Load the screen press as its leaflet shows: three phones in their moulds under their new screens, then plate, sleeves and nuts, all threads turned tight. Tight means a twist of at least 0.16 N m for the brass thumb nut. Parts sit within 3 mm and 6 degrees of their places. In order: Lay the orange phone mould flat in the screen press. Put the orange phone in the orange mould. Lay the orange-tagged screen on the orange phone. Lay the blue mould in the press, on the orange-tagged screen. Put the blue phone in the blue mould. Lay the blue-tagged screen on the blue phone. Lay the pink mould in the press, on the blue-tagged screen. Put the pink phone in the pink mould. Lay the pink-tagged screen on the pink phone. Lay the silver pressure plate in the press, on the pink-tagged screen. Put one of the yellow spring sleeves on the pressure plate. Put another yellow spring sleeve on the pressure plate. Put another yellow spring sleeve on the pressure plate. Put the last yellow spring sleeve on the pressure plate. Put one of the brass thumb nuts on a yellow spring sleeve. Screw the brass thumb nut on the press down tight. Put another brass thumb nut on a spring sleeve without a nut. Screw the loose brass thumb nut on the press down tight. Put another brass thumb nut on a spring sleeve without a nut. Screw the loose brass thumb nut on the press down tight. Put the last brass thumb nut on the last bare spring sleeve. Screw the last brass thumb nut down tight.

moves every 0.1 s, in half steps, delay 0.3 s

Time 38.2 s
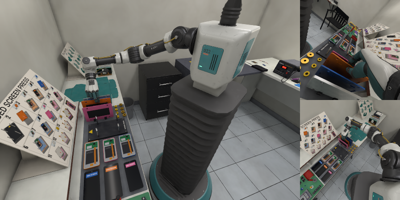C536 R418638435507598480530479407000t515541623i521554625m506554625r490540560l479540554e480576478

R504426498
R504458498
Rt505533481r499502499
hold
hold
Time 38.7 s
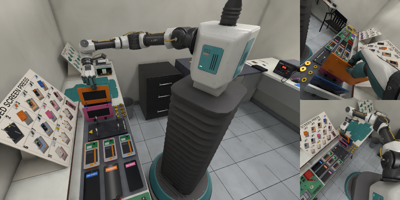C536 R418614436506598480530479407000t515541623i521554625m506554625r490541556l478541551e479558487

hold
hold
R505496502
hold
hold
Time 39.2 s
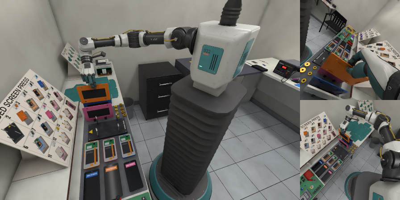C536 R418612436507598480530479407000t515541623i521554625m506554625r490543556l478542551e479556488

hold
B500501500
R505496497 B502507502
B505518506
B508532511
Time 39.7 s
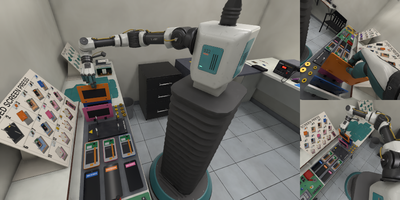C536 R418613436507598480530479407000t515541623i521554625m506554625r490543556l478542551e479556488

B511544515
B514554518
B516560520
R505496502t504533482 B516562521
B516560520
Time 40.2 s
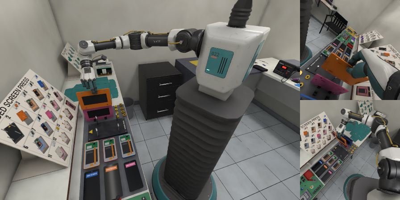C536 R425613417508598480533478408000t515541623i521554625m506554625r490543556l478542551e484555475

R500500509500500500500 B515557519
B513550517
B510541514
R502496504 B507529510
B504515505
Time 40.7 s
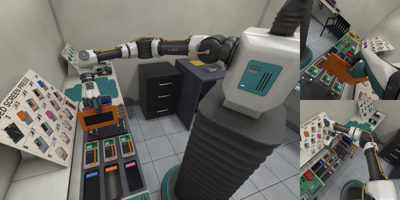C536 R442613378509598481540479411000t515541623i521554625m506554625r490543556l478542551e496556440

hold
hold
hold
hold
hold
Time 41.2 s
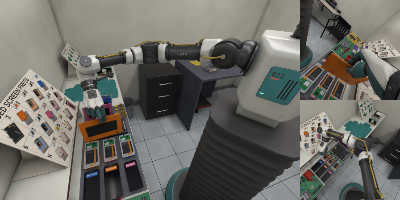C536 R449613366509598481542479412000t515541623i521554625m506554625r490543556l478542551e502557425

hold
hold
hold
hold
R502502504509502505500
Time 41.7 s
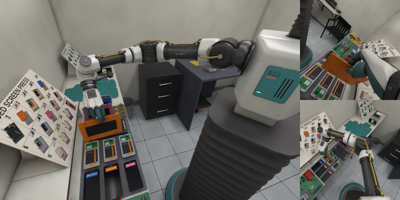C536 R449612365509598482543479412000t515541623i521554625m506554625r490543556l478542551e502556426

R500506504519504509500
R494512507530506513500
R491516509536506516500
R490522511541506516500
R491522513542508518500
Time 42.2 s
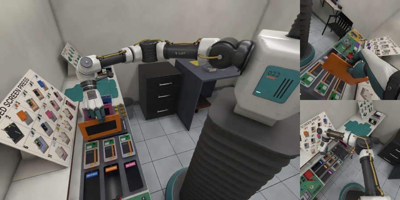C536 R447614367506599489541488410000t515541623i521554625m506554625r490543556l478542551e502555426

R488524512542508518500
R489522514542508518500
R489524514542506516500t503533482
R491526518543506517500
R491526519543504517500
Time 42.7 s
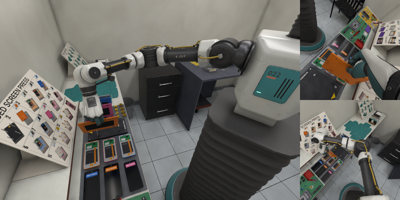C536 R443621371492597524535525410000t515541623i521554625m506554625r490543556l478542551e503561424

R491526524543504517500
R493528528543502517500
R495530531545502517500
R494532536546500514500
R496532535546500514500
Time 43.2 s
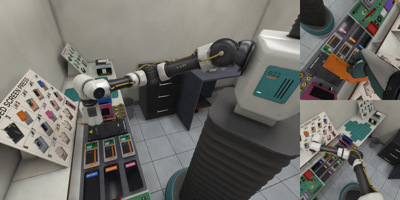C536 R440627378482581556525559423000t514541623i521554625m506554625r490543556l478542551e505581412

R503534534544498515500
R508538532544498515500
R514542531546498514500
R519546527546498514500
R523548522545498512500
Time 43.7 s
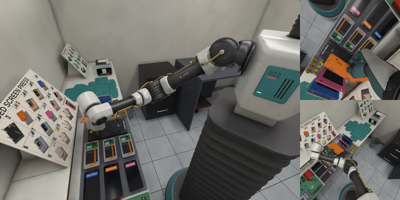C536 R438635387474552581515586450000t514541623i521554625m506553624r490543556l478542551e511595398

R525548515543498513500
R522538510534498511500
R518528505526498508500
R511514504
R505504502505500502500
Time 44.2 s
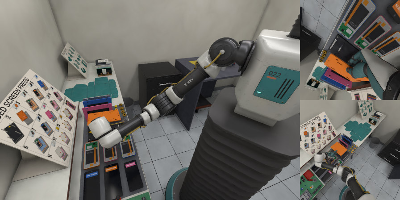C536 R442645393470516594505599485000t514541623i521554625m506553624r490543556l478542551e520606387

hold
hold
hold
hold
R503498501500504496500
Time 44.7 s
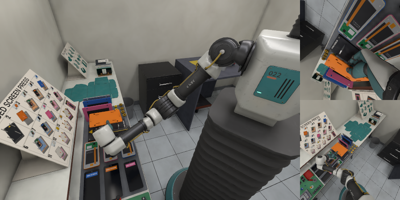C536 R444648393469507595502600493000t514541624i521554625m506553624r490543556l478542551e523608383

R503502503498506492500
R502508504498506492500
R503516503
R503518501
R504518498
R502508499
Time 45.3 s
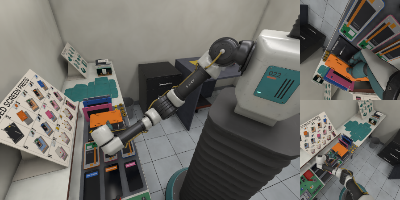C536 R444649394472509596506599492000t514541624i521554625m506553624r490543556l478542551e521607382

hold
hold
hold
hold
Rt503534481m499483491
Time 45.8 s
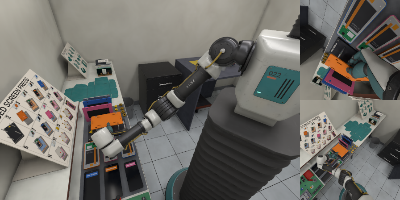C536 R444653394473509596507599492000t514541624i521554625m506553624r490543556l478542551e521607379

R500496500
hold
Rm500485492
hold
hold
R504502500m498482489
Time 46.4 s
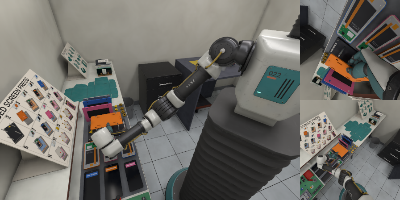C536 R443653394473510596507599492000t514541623i521554625m504553625r490543556l478542551e521607379

R506512499504500500500
R506520499502500499500
R504524500497500497500m499484491
R503520501485500496500m500485492
R503518503475500494500
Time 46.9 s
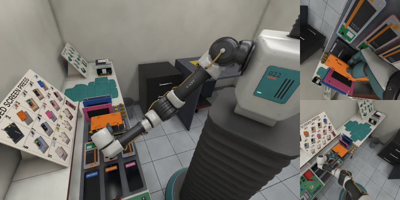C536 R444654394473509596507600493000t514541624i521554625m506553624r490543556l478542551e521607378

R502512504469500490500m499483490
R503508503466500489500m500485491
R501506502464500488500
R502506504464500488500
R502506504464500488500t503533482m498482490
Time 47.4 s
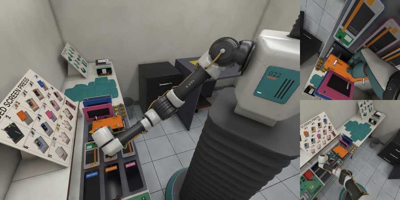C536 R444661394473523594511597479000t513541623i521554625m504553625r490543556l478542551e521607381

R503506503464500488500
R502506504464500488500
R502504504464500488500
R503504501472500491500
R503502501479500492500i498480490m498481487
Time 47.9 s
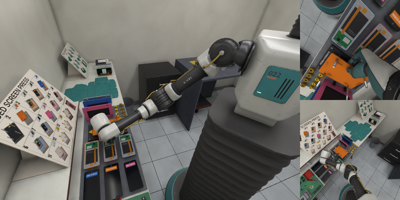C536 R444664394477553582520585451000t513541623i521554625m507554625r490543556l478542551e518603395

R504502498487500495500
hold
Rt503531483i496481492
hold
Ri494484494m498481488
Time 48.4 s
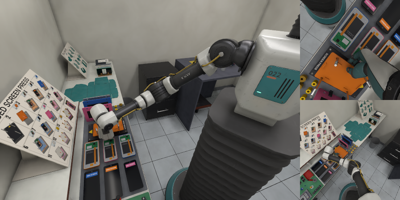C536 R444666394481570569525571435000t514542623i524556626m506554626r490543556l478542551e516599404

R504498500t500518493i493491497m499490495
R505494497t500501500i498499500m500501500
R506490493t501498500i501501499m500502500
R507488490t501497500i500503499m500504499
R508484488t501491500i500509499m500510499r500499502l500499501
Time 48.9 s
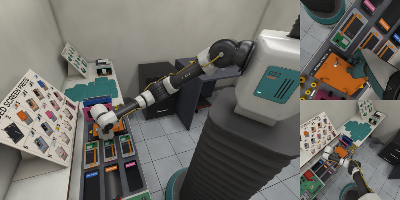C536 R444666394481570569525571435000t514541623i526557626m506554626r490543556l478542551e516599404

R507478486t501476500i500520499m500524499r501497503l501498505
R508468483t500468500i495534497m499532497r500498506l500499504
R508454483t500468500i498531499m499529499r500499504l501498504
R506444480498506501500i497519500m500519500l501499504
R501438473493514503500i499505501m500508501r500500502l501499504
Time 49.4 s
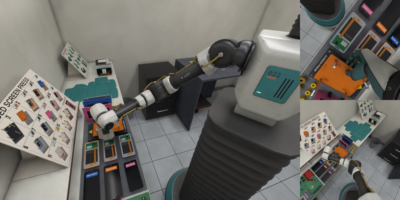C536 R445664392481571568526570434023t515529624i528567626m507567626r490541557l478541552e516599405

R496448462486526509500r500500502
R493468452481540511500r500500502
R491484442475548514500r500500502l500500501
R490490441474552514500r500500502
R490490441474552516500r500500502
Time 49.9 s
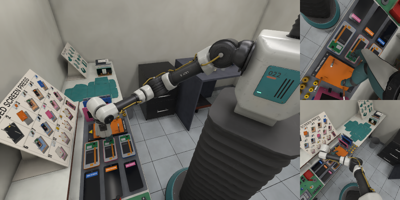C536 R445652386485573566518568429084t515498624i524597625m506597625r490540563l479539558e514594409

R490490441474552516500
R490490441474552516500
R491492442473552517500
R493492442473552517500
R494492443474552516500
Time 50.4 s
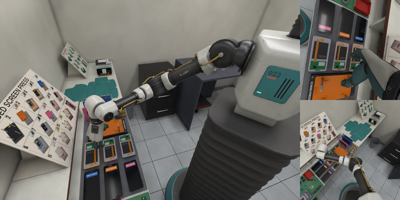C536 R443650371501585552476551417084t515497624i524596625m506597625r490540566l478539559e513594408

R494492443474552516500
R494492443474552516500
R493492442474552516500
R493492442474552514500
R495492445474550514500
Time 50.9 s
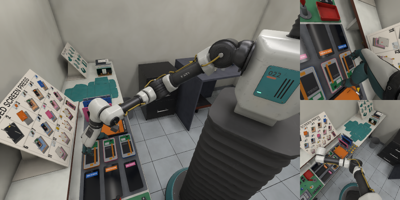C536 R440649356507595530435527429084t515497624i524596625m506597625r490540566l478539559e516598407

R496492449476546515500
R496494458482538513500
R499496470488528508500
R501496482494516505500
hold
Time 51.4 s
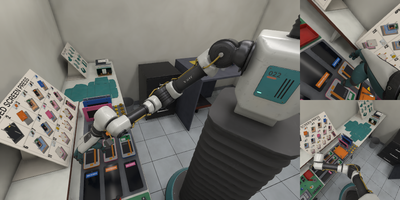C536 R438648341502600506409504460084t515497624i524596625m506597625r490540566l478539559e522606399

hold
R502496499498500501500
hold
hold
hold
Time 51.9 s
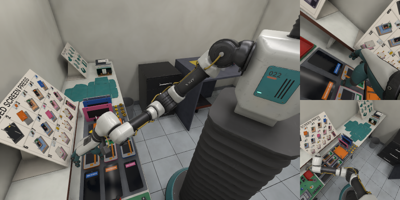C536 R437648337498600500404498472084t515497624i524596625m506597625r490540566l478539559e524608394

B497497501
B491490502
B485483503
B480478504
B477474505
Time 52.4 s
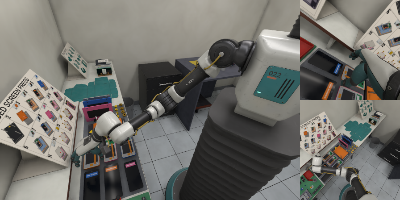C536 R437648336498600499404498472084t515497624i524596625m506597625r490540566l478539559e524608395

R503496503500500500500 B474471506
R504496498 B474470506
B475472506
B478476505
B482480505
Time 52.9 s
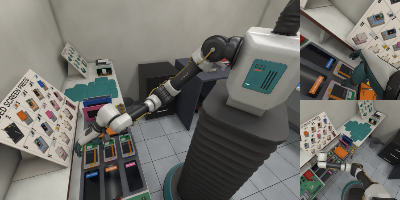C536 R434648350498600499404498471084t515497624i524596625m506597625r490540566l478539559e520608409

B488486503
B493492502
hold
hold
hold
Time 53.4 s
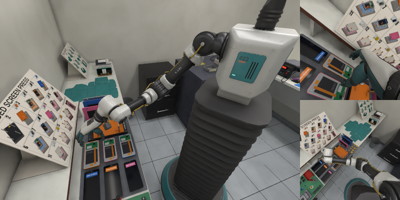C536 R432648363498600499405498469084t515497624i524596625m506597625r490540566l478539559e517608423

hold
hold
hold
hold
hold
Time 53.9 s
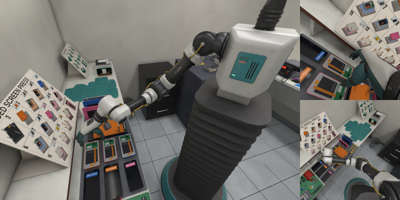C536 R432648362498600500405498469084t515497624i524596625m506597625r490540566l478539559e516608424

hold
hold
R502500499
R501516493
R498538486
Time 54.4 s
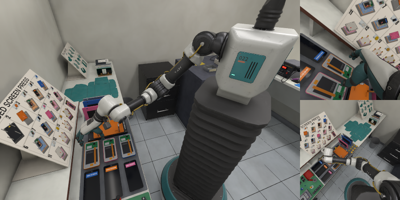C536 R431648363498600499405498469084t515497624i524596625m506597625r490540566l478539559e516608424

R487562482
R477576484
R480572490
R487560495
R495544498
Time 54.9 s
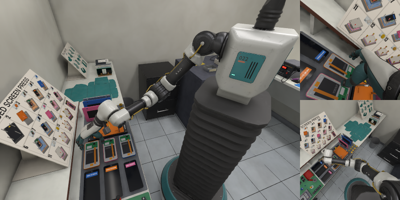C536 R430655361498600499405498469084t515497624i524596625m506597625r490540566l478539559e518610419

R500532500
R503514501
R503502501
hold
hold
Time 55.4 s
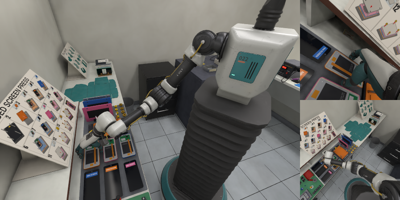C536 R427670359499600499405498469084t515497624i524596625m506597625r490540566l478539559e518610410

Rt500506500i500489500m500489500
hold
Rt500506500i500496500m500495500
Rt500503500
Rt500510501i500498500m500498500r500500499
Rt500516501i500492500m500493499r500500497l501500497
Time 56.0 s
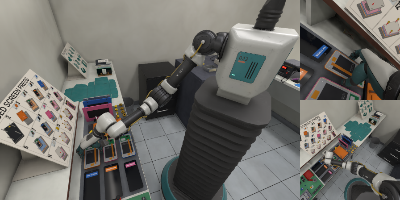C536 R427671359498600499405498469073t515501624i524589625m506589625r490540566l478539559e518610410

Rt501519500i499490500m500490499
Ri499490500m500490499r500500497
R502482499t501518500i499490500m500490499r500500497l501501497
R504456500
R511420506500498500500r500500497
